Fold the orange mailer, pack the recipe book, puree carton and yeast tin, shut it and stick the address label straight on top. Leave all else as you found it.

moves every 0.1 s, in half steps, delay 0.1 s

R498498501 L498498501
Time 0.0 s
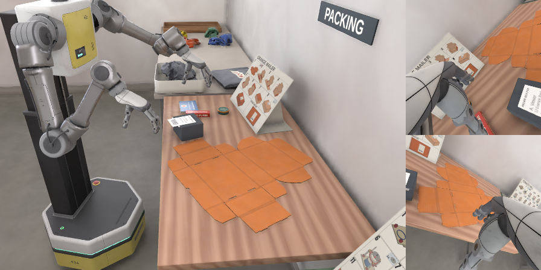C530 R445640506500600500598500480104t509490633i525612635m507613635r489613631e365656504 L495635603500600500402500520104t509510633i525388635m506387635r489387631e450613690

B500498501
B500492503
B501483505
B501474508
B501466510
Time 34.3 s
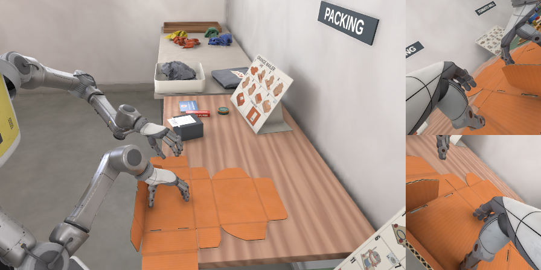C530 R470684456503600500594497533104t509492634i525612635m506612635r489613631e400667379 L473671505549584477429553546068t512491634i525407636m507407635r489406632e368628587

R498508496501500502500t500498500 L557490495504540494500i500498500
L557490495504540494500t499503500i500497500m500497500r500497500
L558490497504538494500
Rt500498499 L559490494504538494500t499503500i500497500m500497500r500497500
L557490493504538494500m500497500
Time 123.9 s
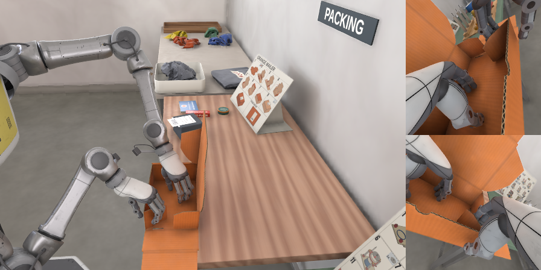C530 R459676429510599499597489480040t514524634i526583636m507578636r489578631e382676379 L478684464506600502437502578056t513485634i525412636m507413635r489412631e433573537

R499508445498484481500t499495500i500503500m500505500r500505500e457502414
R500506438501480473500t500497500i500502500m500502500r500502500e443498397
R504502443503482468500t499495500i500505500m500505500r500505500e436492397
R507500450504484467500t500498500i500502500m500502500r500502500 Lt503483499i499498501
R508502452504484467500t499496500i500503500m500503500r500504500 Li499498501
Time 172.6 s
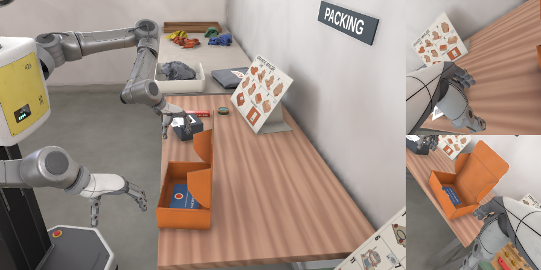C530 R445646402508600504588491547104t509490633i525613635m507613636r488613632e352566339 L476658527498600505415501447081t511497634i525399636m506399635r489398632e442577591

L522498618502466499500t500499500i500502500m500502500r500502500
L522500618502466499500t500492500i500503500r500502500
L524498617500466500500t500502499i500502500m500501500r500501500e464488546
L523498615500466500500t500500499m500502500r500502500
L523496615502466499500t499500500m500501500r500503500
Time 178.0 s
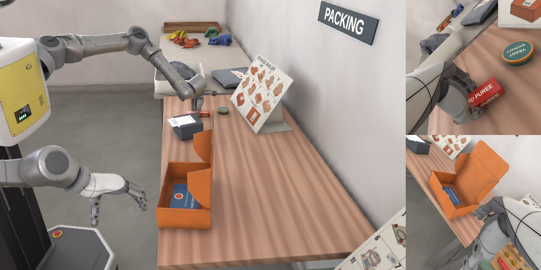C530 R445646403508600504588491547104t509490633i525613635m507613636r488613632e352566339 L497684623494600502501502400031t515474634i524427635m507426635r489427631e425588615

Lt501487497i500507498m500504499r500502499
Lt501488497
Lt501488497
Lt501488497
Lt501487497r500501500
L498496501t501487498
Lt501487498
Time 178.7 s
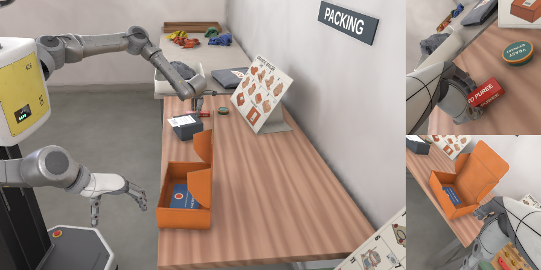C530 R445646403508600504588491547104t509490633i525613635m507613636r488613632e352566339 L497684623494600502501502400030t515474634i525427635m507427635r489427631e425588615

Lt501487497
Lt501487497r500502499
Lt501487497
L497486499500504500500t501487497
L497462499500510500500t501487497r500501500
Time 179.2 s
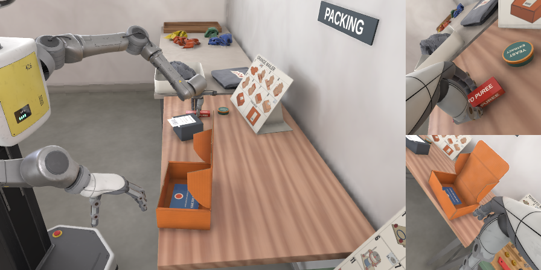C530 R445646403508600504588491547104t509490633i525613635m507613636r488613632e352566339 L497684623494600502501502400030t515473634i525427635m507427635r489426631e425588616

L497430499499516498500t501487497e483454517
L497402499499522498500t501487497
L494392483500530500500t501487497
L488406455500536500500t501487497
L482434424500536500500t501487497
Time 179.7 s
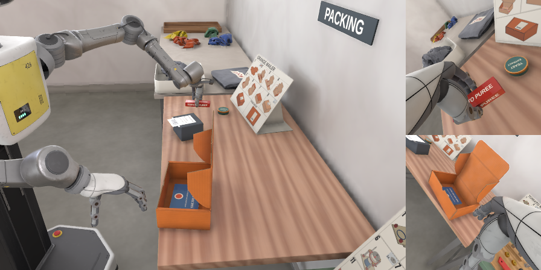C530 R445646403508600504588491546104t509490633i525613635m507613636r488613632e352566339 L497664621495600503481502402030t515473634i525427635m507427635r489426631e416574623

L477466400500534500500t501487497e497480499
L476490388500530500500t501487497e514490487
L474500384499530503500t501487497
L472500385499530503500t501487497
L472500385498530501500t501487497
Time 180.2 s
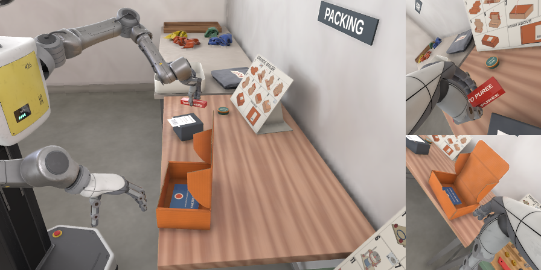C530 R445646402508600504588491547104t509490633i525613635m507613636r488613632e352566339 L491658595496600505453502412030t515473634i525427635m507427635r489426631e418571621

L472500385498528501500t501487497e533506471
L474500384498530501500t501487497e538506464
L475498386500530500500t501487497m500503499e538506464
L473500387498530501500t501487497e540510459
L473500387498528501500t501487497e544510453
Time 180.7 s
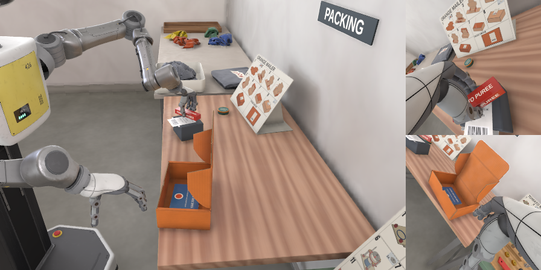C530 R445646402508600504588491547104t509490633i525613635m507613636r488613632e352566339 L485658568498600506434503425030t515473634i525427635m507426635r489426631e424572615

L473500387498530501500t501487497e544514448
L473500387500530500500t501487497e545514446
L473500387500530500500t501487497e545514441
L475498386498530501500t501487497r500502499e545512435
L476498388498530501500t501487497e542512429
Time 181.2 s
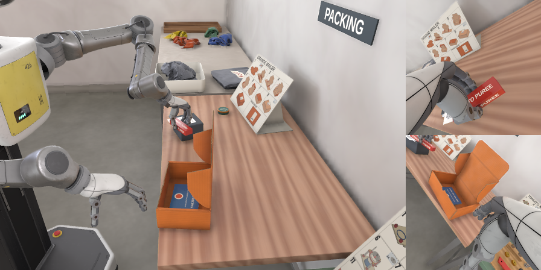C530 R445646402508600504588491547104t509490633i525613635m507613636r488613632e352566339 L479658539499600506417503445030t515473634i525427635m507426635r489426631e435575602

L478498387498528501500t501487497e541510423
L482498387498528501500t501487497r500501500e538514420
L486498385498530501500t501487497e534514418
L488498386500530500500t501487497e532508418
L488498386499530498500t501487497e527508412
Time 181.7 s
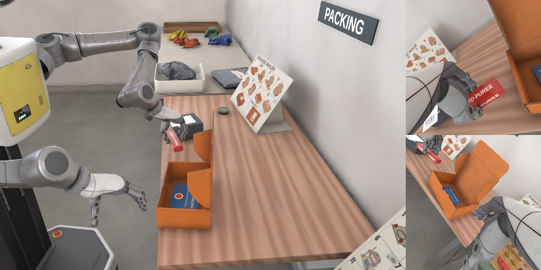C530 R445646402508600504588491547104t509490633i525613635m507613636r488613632e352566339 L474658509500600506405502468030t515473634i525427635m507426635r489426631e446578582

L490498385497530499500t501487497e522510415
L490498385497530499500t501487497e518508416
L491496387498530501500t501487497e514506416
L502498391498528501500t501487497e511506420
L526500400497524499500t501487497e505508425
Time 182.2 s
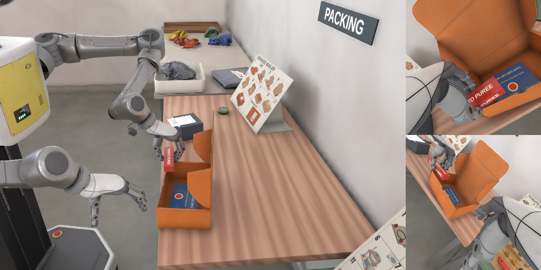C530 R445646402508600504588491546104t509490633i525613635m507613636r488613632e352566339 L471658479501600506400502494030t515473634i525427635m507426635r489426631e451579559

L554508417497518499500t501487497
L576522446t501487497
L573542472t501487497
L543572493t501487497e497554479
L514584502t501487497e496558482
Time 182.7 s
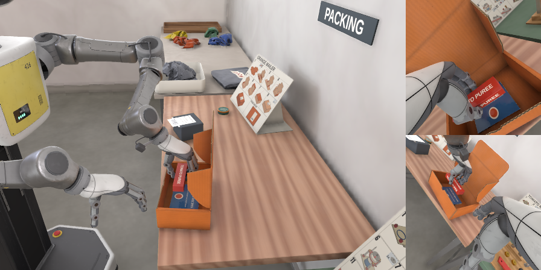C530 R445646402508600504588491546104t509490633i525613635m507613636r488613632e353566339 L484663460501600506400501507030t515473634i525427635m507426635r489426631e451584544

L501572506t501487497
L501550506t501487497i499507499
L500532504499500498500t501487497
L497520504t501487497
L497508504t501487497
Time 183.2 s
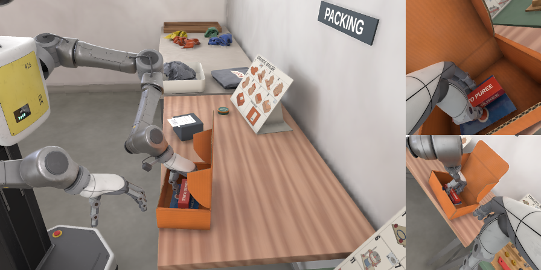C530 R445646402508600504588491547104t509490633i525613635m507613636r488613632e352566339 L486680459502600505400501507030t515473634i525427636m507426635r489426631e450596542

Lt501487497
Lt501487497
Lt501487497
Lt501487497
Lt501487497
L500498504t501487497
Lt501487497
Lt501487497
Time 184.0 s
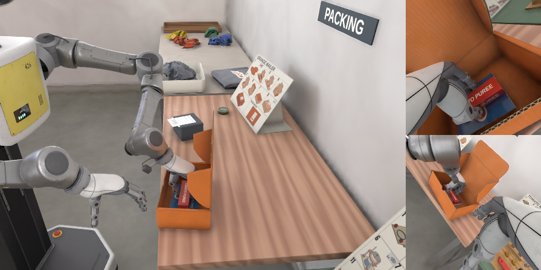C530 R445646402508600504588491547104t509490633i525613635m507613636r488613632e352566339 L487681460502600505400502507030t515473634i525427636m507426635r489426631e450596542

Lt501487497
Lt501487497
Lt500490498i499506499m499503500
Lt500496500i500502500m500501500r500501500
Lt500501500i500499500m501500500r500499500
Lm500499500
Li500499500r500499500
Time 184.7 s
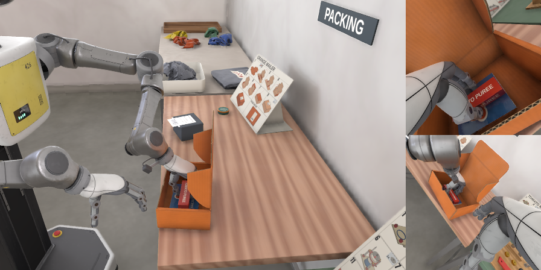C530 R445646402508600504588491547104t509490633i525613635m507613636r488613632e352566339 L487681460502600505400502507033t514475634i525426636m507426636r489425631e450596542

Lt500500499i500499500m500499500r500498500
Lt500502500i500497500m500497500r500497500
Lt499506500i500493500m500494500r500494500
Lr500494500
Lt499503500
